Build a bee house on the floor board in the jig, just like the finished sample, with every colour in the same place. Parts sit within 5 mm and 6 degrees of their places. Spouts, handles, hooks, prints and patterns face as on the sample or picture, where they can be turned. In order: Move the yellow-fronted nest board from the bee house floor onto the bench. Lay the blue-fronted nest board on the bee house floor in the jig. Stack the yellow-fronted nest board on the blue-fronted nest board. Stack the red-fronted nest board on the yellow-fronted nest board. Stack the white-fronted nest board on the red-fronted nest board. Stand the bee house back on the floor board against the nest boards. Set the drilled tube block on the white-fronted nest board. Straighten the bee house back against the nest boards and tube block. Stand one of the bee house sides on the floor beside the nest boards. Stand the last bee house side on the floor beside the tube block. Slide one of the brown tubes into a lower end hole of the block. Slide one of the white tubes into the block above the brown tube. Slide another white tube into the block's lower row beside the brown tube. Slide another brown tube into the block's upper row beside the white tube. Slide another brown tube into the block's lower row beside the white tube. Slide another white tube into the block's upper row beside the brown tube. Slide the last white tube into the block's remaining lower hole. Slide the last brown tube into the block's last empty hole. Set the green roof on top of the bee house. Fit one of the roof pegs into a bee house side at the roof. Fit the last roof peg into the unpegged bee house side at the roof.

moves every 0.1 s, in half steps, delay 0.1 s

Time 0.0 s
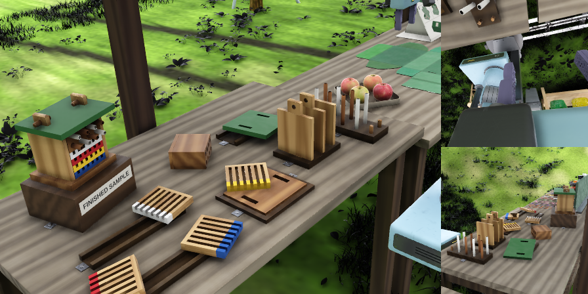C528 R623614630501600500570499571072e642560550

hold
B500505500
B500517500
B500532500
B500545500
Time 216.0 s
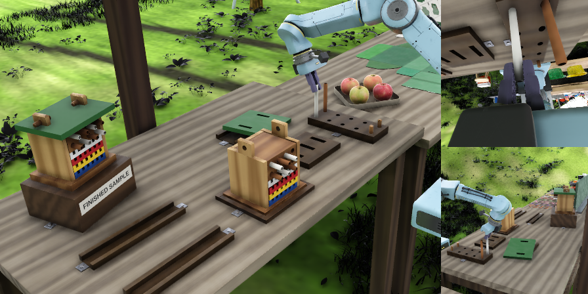C528 R564662640531590470570499571011e619601618

R499438459509500508500e529450473
R498452431516500515500
R499470413519500519500
R497480398521500522500
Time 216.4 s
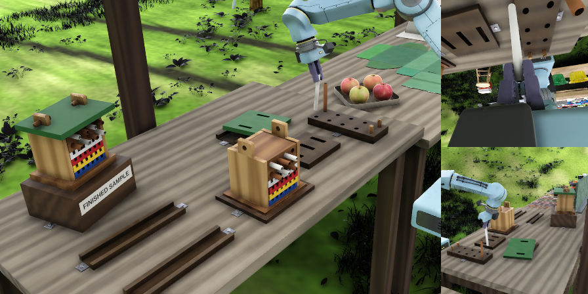C528 R563650627521596480570499571011e628586609

R499488398521500522500
R501494401523502522500
R501496399522500524500
R501500401522500524500
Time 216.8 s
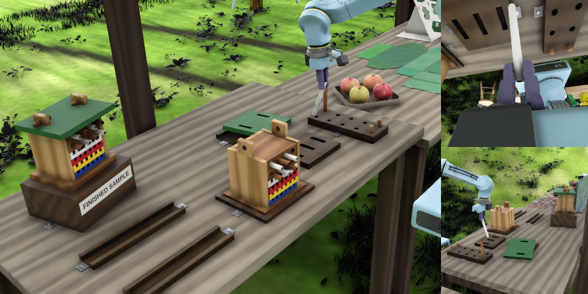C528 R563649607507600495571499571011e635575597

R501504401524500524500
R501506401524500524500
R501508401526500527500e526470419
R502512403526500527500
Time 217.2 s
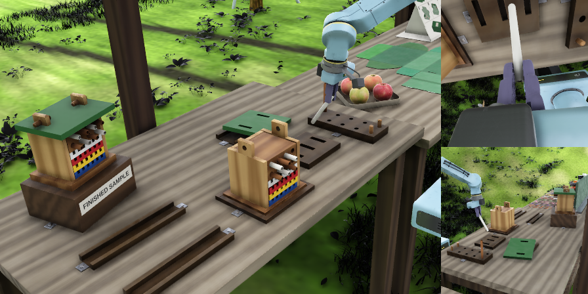C528 R563649585488598513570499571011e642565579

R502514403524500526500
R502514403524500524500
R501514409524500524500
R501518409524500524500
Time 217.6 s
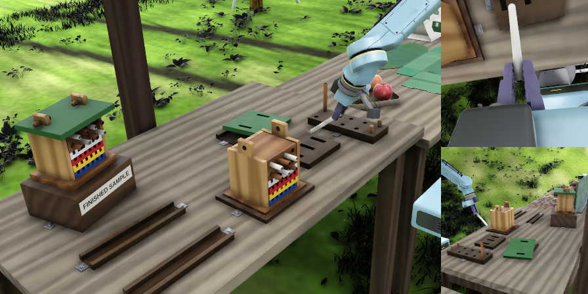C528 R563652564469590531570499571011e646561563

R501520409524502524500
R499520411524502524500
R497520412522500524500e427522477
R494522414522500524500e416530469
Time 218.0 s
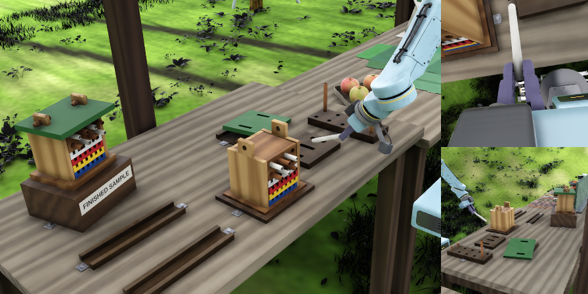C528 R563657543454576547571499571011e638562555

R492524415522500524500e413538449
R490524413522498524500e416546431
R487526412523498522500
R480526417521500522500
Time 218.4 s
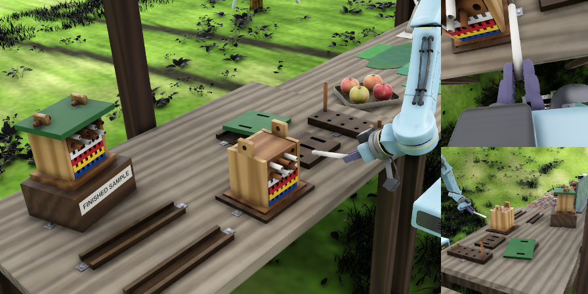C528 R561662524442557558570500571011e620570545

R473522432519500519500
R473516457514500513500
R478510484
R487502502502500502500
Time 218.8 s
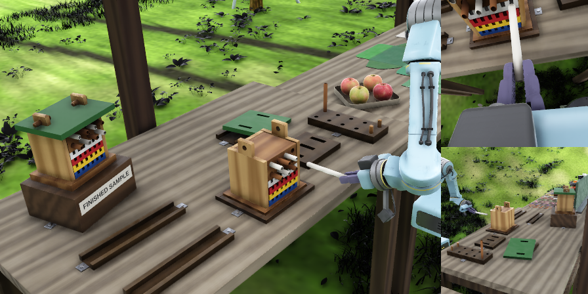C528 R556666511436543564571499571011e608581528

hold
R500500502
hold
hold
R497500504
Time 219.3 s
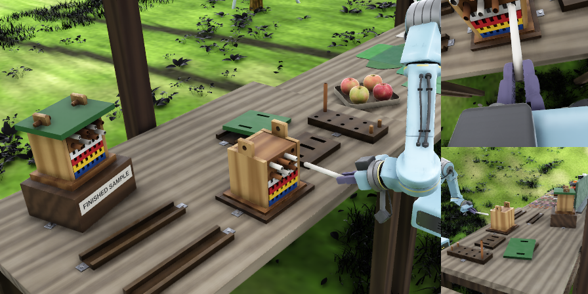C528 R555667512436542564570500571011e607581528

R493500507
R486502512
R481504517
R478502521
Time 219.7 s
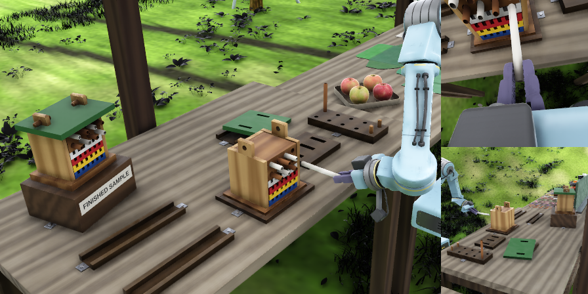C528 R552667515436542564571499571011e606582529

R481500519
R483500515
R485500514
R488500512
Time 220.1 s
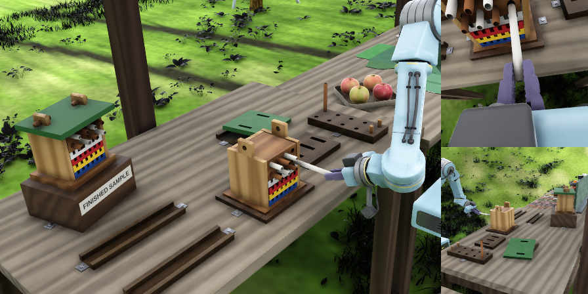C528 R549667518436542564570499571011e605582531

R490500509
R493500507
hold
R500500502
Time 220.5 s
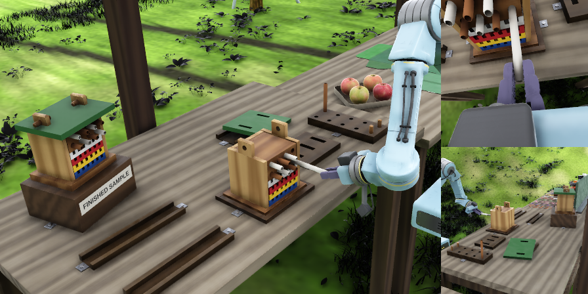C528 R547667520436542564570499571011e605582533

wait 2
R495500503
R490500509
R483500517
R476500524
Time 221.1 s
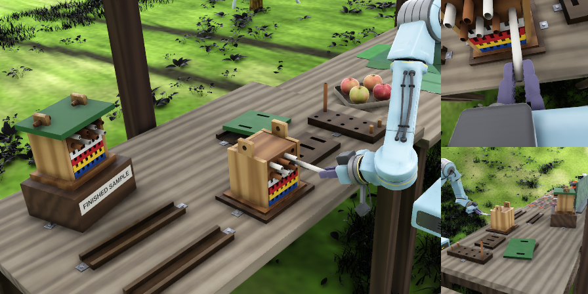C528 R546667521436542564570499571011e605582533

R471500527
R471502529
R471500529
R468500531
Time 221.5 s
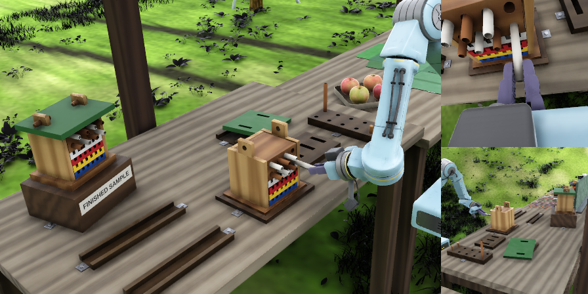C528 R539667528436542564570499571011e603583538

R471500529
R475500526498500500500
R483500517
R488500510
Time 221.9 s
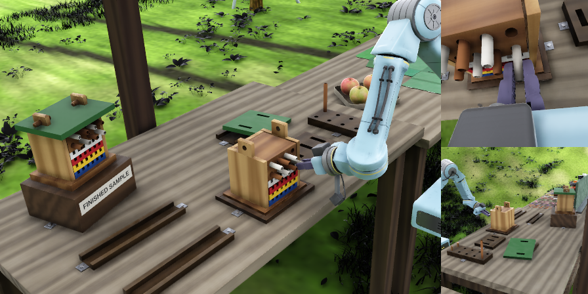C528 R534667533436542564570499571011e602583541

R493500507
hold
hold
hold
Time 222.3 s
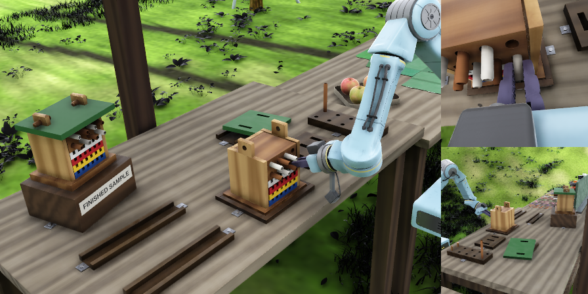C528 R532667535436543564571500571011e601583542

R500500500
R500500500500500500508
hold
hold
hold
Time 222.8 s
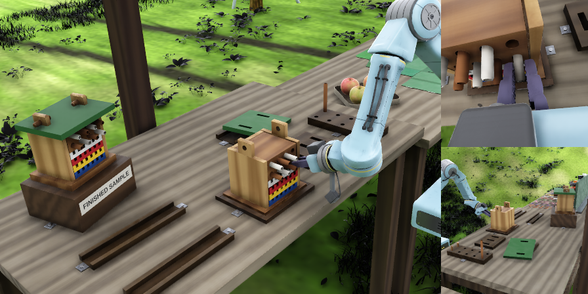C528 R532667535436543564570500571019e601583542

hold
R498500500
R496500497
hold
hold
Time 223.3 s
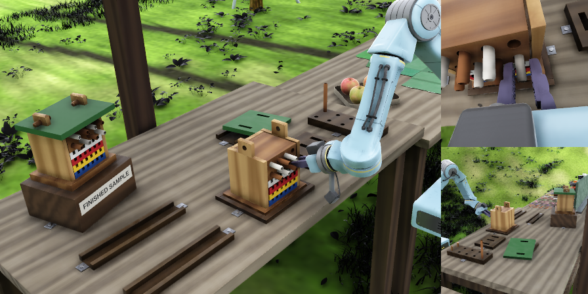C528 R531667535436543564570500571019e601584542

hold
R507500495
R515500486
R529500473
R541500464
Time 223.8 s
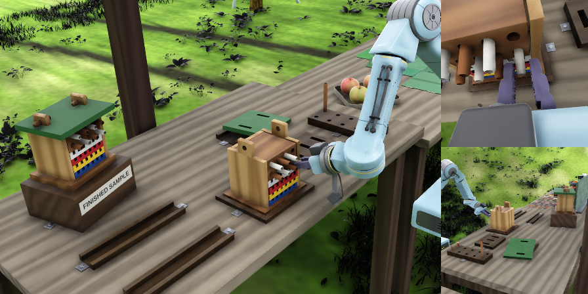C528 R534667533436543564570500571019e602583541

R551496464498500498500
R557492475495500495500
R561484510490500490500
R557478546485500483500e558450563
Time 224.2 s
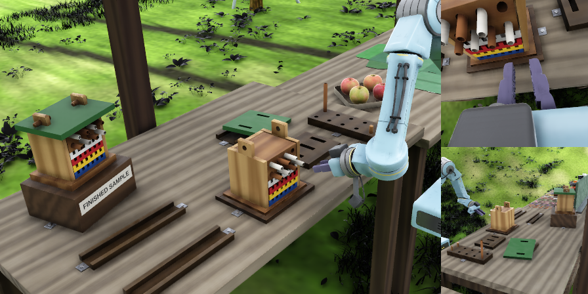C528 R545666526437546562570500571019e606580538

R552472574479500478500e577444582
R546474587476500476500
R539476592476500476500
R533478593476502476500e599456539
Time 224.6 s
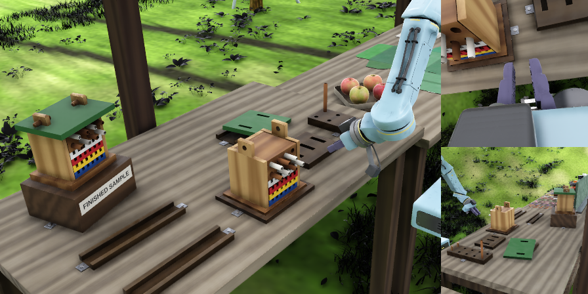C528 R556660543446565553570500571019e622569553

R525480593476502476500
R522482597476500476500
R516484594477500478500
R514486586477500480500
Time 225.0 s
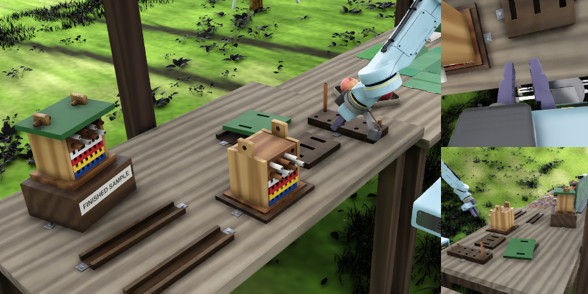C528 R562656564459582541570500571019e641561560

R512488585477500478500
R510490587479500478500
R509492589479500478500
R510492595476498476500
